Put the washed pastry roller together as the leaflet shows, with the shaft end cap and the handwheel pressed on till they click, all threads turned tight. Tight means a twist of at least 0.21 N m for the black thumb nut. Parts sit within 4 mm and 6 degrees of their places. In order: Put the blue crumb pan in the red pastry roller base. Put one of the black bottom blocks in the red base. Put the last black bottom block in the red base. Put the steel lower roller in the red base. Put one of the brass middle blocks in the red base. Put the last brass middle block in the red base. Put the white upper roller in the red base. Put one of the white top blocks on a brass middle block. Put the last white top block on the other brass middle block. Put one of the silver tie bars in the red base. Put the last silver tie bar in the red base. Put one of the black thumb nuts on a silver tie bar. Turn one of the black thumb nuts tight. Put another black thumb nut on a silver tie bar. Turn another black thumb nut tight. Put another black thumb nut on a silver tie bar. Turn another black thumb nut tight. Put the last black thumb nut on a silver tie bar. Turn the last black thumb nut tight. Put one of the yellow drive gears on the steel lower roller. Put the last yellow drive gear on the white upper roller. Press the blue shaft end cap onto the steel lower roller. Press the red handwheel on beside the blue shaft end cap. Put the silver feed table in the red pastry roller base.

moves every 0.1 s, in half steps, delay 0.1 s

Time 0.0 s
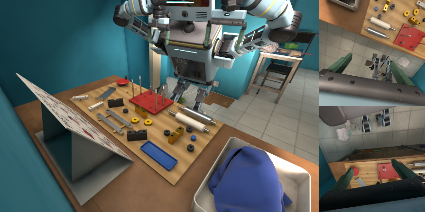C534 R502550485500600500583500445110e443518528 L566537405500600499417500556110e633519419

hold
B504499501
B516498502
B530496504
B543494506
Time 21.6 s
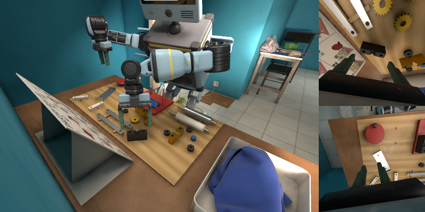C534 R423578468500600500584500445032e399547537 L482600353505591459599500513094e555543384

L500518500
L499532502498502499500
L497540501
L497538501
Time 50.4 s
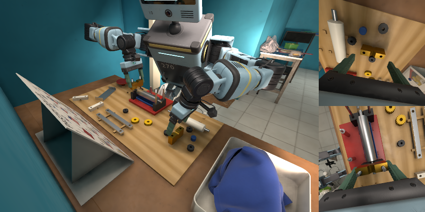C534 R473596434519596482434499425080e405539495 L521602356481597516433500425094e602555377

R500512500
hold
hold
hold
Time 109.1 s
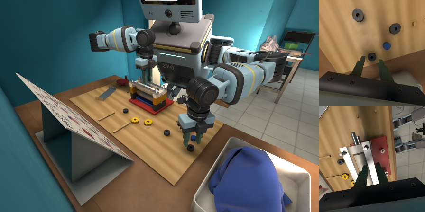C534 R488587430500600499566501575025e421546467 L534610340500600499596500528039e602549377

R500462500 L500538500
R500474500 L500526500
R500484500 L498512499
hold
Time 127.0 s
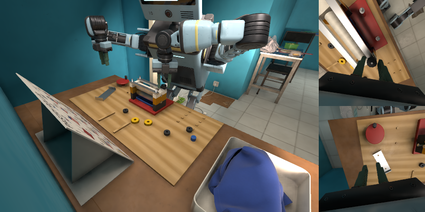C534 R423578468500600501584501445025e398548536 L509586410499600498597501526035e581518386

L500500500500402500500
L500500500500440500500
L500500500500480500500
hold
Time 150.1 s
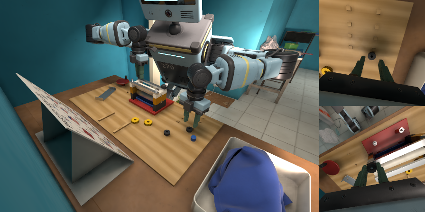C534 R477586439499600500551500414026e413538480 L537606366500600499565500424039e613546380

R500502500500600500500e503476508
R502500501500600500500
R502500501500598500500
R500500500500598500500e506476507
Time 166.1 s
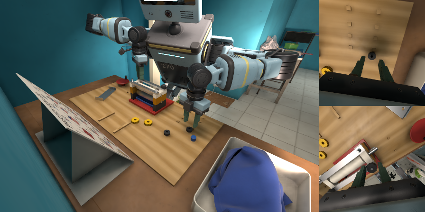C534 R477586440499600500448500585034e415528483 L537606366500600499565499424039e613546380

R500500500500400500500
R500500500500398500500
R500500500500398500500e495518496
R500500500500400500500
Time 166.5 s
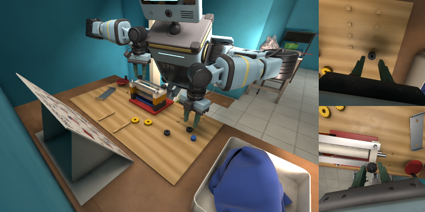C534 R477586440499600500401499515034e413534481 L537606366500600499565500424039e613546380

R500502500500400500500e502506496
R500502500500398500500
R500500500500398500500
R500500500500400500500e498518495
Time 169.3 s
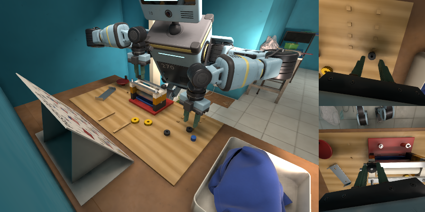C534 R477587439500600499576500435026e412543479 L537606366500600499565499424039e613546380

R502500501500602500500
R502500501500602500500
R502500501500602500500e505476504
R502500501502602501500
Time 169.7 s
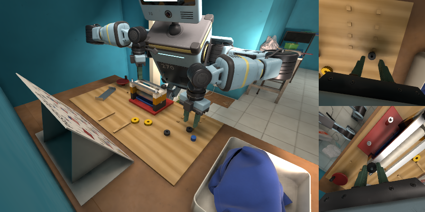C534 R477587440499600499508499400026e413538480 L537606366500600499565499424039e613546380

R502500501500602500500
R502500501500602500500e504476506
R502500501500602500500
R502500501500602500500
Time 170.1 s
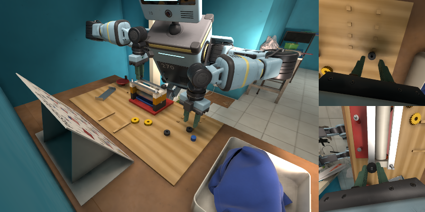C534 R477587440499600500436499424025e414533482 L537606366500600499565500424039e613546380

R502500501500602500500e504480506
R502500501500600500500
R500500500500590500500e506478507
R500500500500578500500
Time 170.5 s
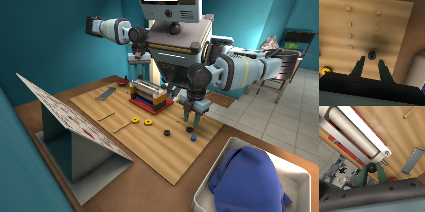C534 R477587440499600500401499489025e415528483 L537606366500600499565500424039e613546380

R500500500500562500500
R500500500500550500500
R500500500500538500500
R500500500500526500500
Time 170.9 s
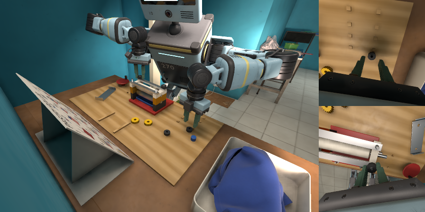C534 R477587440499600500405499530025e415527484 L537606366500600499565500424039e613546380

R500500500500514500500
hold
hold
R500500500500532500500
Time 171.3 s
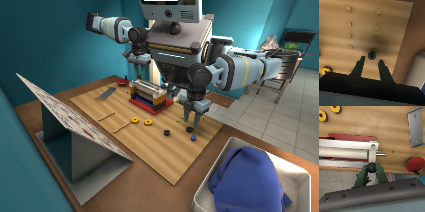C534 R477587440499600500409499541025e415526484 L537606366500600499565500424039e613546380

R500500500500562500500e500500500
R500500500500558500500
R500500500500540500500
R500500500500522500500
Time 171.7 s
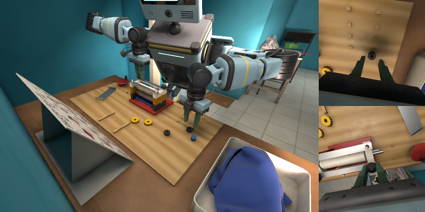C534 R477587440500600500429500570025e415525484 L537606366500600499565500424039e613546380

hold
hold
R500500500500502500514
hold
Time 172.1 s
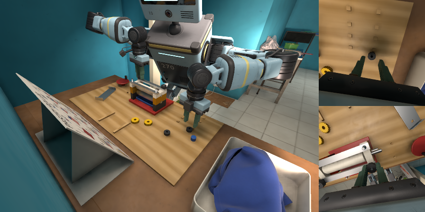C534 R477587440500600500433500574026e415525484 L537606366500600499565500424039e613546380

hold
hold
R500498500 L500502500
R500492500 L500508500
R500484500 L500516500500498500500
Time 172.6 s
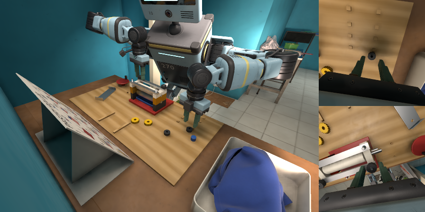C534 R477587440500600500434500575039e415525484 L537606366500600499565500424039e613546380

R500470500 L500526500
R500460500e502498501 L500534500500498500500
R500468500e496508498 L500534500
R500480500e498510495 L500528500
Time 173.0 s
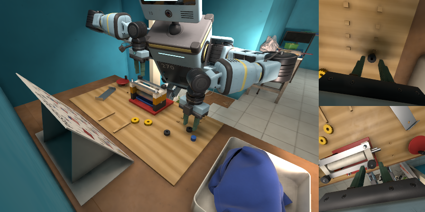C534 R477580440500600500433500575039e416524485 L537612366500600499566500425039e613549380

R500490500e500506496 L500518500
L500510500
R500500500
hold
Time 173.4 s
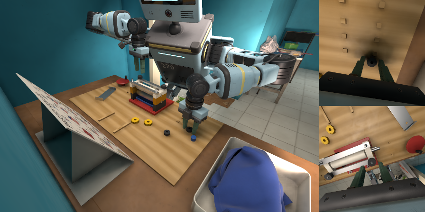C534 R477578440500600500434500575039e415525484 L537616366500600499566500425039e613550379

hold
hold
L500500500500500500472
hold
hold
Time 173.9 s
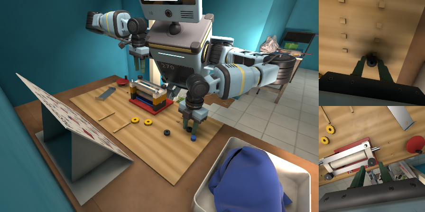C534 R477578440500600500434500575039e415525484 L537616366500600499566500425027e613550379

hold
R495500502500498500500 L500496500
R489500506500492500500 L500488500
R472498514500482500500 L500472500500494500500
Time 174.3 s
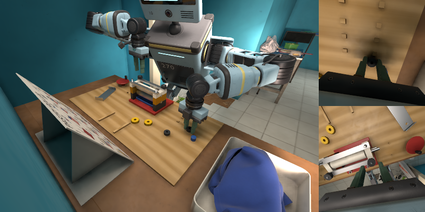C534 R476578440500600500432500573039e414526485 L537615366500600499566500425027e613550379

R455496524500472500500 L500450500500486500500e501474503
R435496533500460500500 L494432504500478500500e496464505
R421496542500450500500 L486422511500466500500
R410496546500446500500 L474424526501456498500
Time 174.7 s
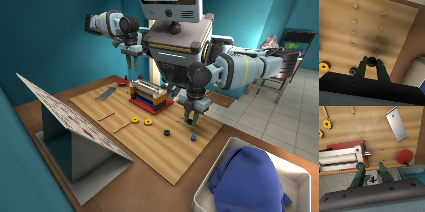C534 R463577447500600500413500550039e406532498 L536602367500600499579500438027e612544380

R408494547500442500500e463532595 L457428538501450498500
R409498548500442500500e471530596 L443440551500446500500
R409496548499442502500 L432452562500446500500
R410498546499442502500 L424458569500446500500
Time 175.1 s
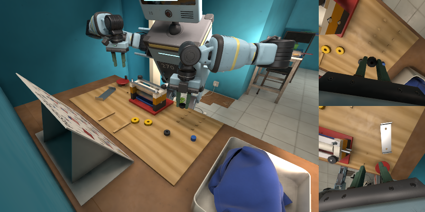C534 R443576458500600500400500508039e399539519 L524588378500600499596500474027e601535380

R413500545500446500500 L422460569500446500500
R424504539500454500500 L425462568502446501500e420454513
R442506529501462503500 L428466565502450501500
R463508519501474503500 L440476552500458500500
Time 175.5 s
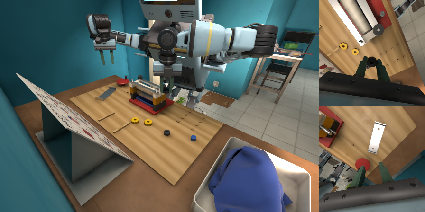C534 R426577467500600500404500473039e399546534 L507579393500600499599500514027e584525382

R481510509500486500500 L455488539500466500500
R492508503 L471498527500478500500
L485504513500490500500
L496506505
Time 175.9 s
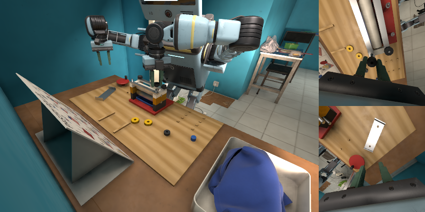C534 R423578468500600500406500467039e399548537 L500578400501600498595500531027e575522384

hold
hold
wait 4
L500504500501498503500
L500508500
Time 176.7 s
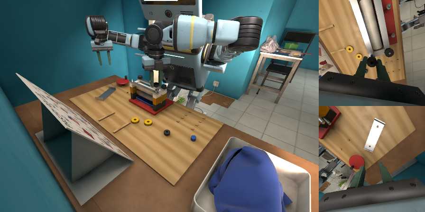C534 R423578468500600500406500467039e399547537 L500579400500600499595500531027e576523384

L500510500
L500512500
L500512500
L500510500
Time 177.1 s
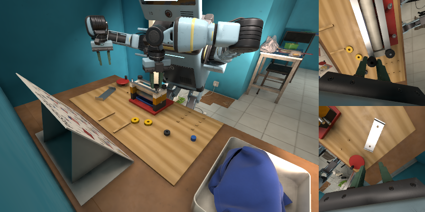C534 R423578468500600500406500467039e399547537 L500581400499600499595501532027e576524383

L500510500
L500510500
L500510500
L500510500
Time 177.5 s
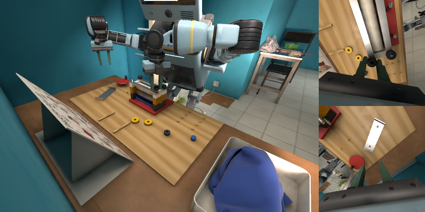C534 R423578468500600500406500467039e399547537 L500583400499600499595501532027e576525383

L500510500
L500508500
hold
hold
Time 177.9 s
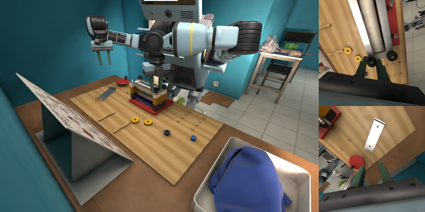C534 R423578468500600500406500467039e399547537 L500585400499600499595501532027e576526383

L500502500500544500500
L500502500500588500500e501514494
L500502500500600500500
L500502500500602500500
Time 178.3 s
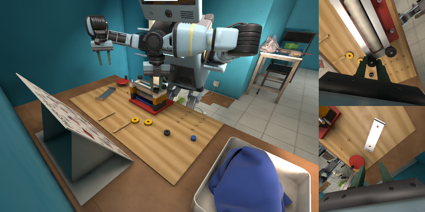C534 R423578468500600500406500467039e399547537 L500585400500600499600500490027e575528382

L500500500500602500500
L500500500500602500500
L500500500500602500500e501518494
L500500500499602502500
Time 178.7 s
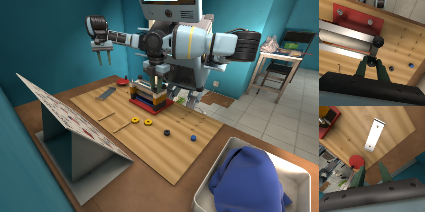C534 R423578468500600500406500467039e399547537 L500585400500600499564499423027e575533380

L500500500499602502500
L500500500500602500500e497514497
L500500500500602500500
L500500500500602500500
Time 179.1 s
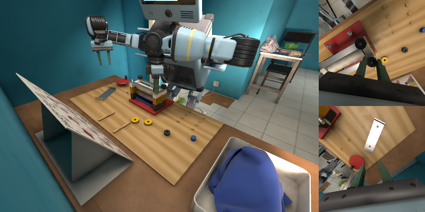C534 R423578468500600500406500467039e399547537 L500585400500600499491499400027e574537379

L500500500500602500500e497516497
L500500500502602501500
L500500500500602500500e499512497
L500500500500602500500
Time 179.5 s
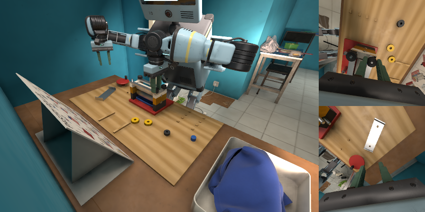C534 R423578468500600500406500467039e399547537 L500585400500600499424500435027e573540379

L500500500502602501500
L500500500500602500500e499512497
L500500500500602500500
L500500500500602500500
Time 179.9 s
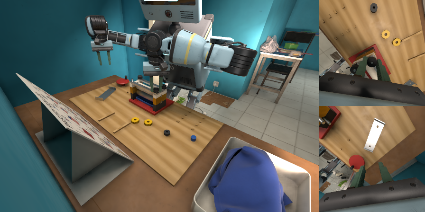C534 R423578468500600500406500467039e399547537 L500585400500600499400501508027e573543378

L500500500500602500500e498508499
L500500500500602500500
L500500500500602500500
L500500500500602500500
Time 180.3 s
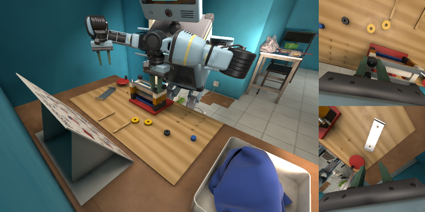C534 R423578468500600500406500467039e399547537 L500585400500600499427501569027e573545378

L500500500500602500500
L500500500500596500500e498506499
L500500500500558500500
L500500500500520500500
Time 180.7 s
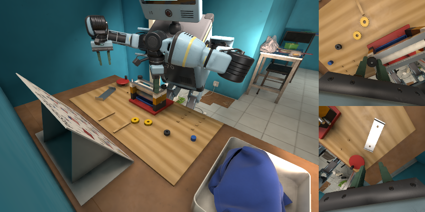C534 R423578468500600500406500467039e399547537 L500585400500600499495501600027e572548378

hold
hold
L500500500500456500510
L500500500500410500508
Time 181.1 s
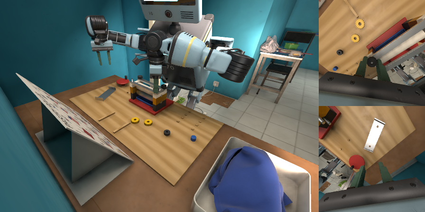C534 R423578468500600500406500467039e399548537 L500585400500600498499502600027e572548378

L500500500500394500500
L500500500500394500500e504484502
L500500500500396500500
L500500500500394500500
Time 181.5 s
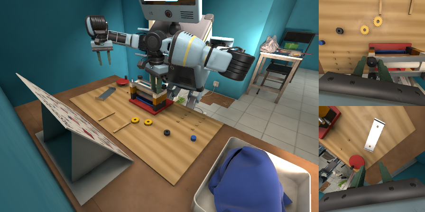C534 R423578468500600500406500467039e399547537 L500585400500600498428501570035e572545378

L500502500500394500500
L500500500500396500500e504484500
L500500500500394500500
L500500500500394500500
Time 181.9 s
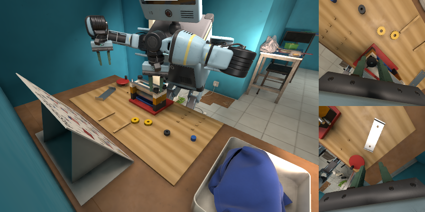C534 R423578468500600500406500467039e399547537 L500586400501600499400501496035e573542378

L500500500500396500500e506484502
L500500500500394500500
L500498500500394500500
L500498500500394500500
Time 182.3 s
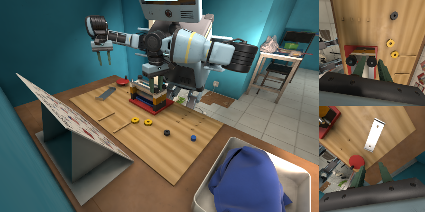C534 R423578468500600500406500467039e399547537 L500586400501600499434500425035e574539379

L500500500500394500500e505480504
L500500500500396500500
L500500500500396500500
L500500500500394500500
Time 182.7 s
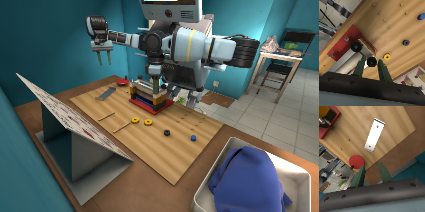C534 R423578468500600500406500467039e399547537 L500585400500600499498499400035e574536379

L500500500500394500500e504478506
L500500500500394500500
L500500500498396499500
L500500500500394500500
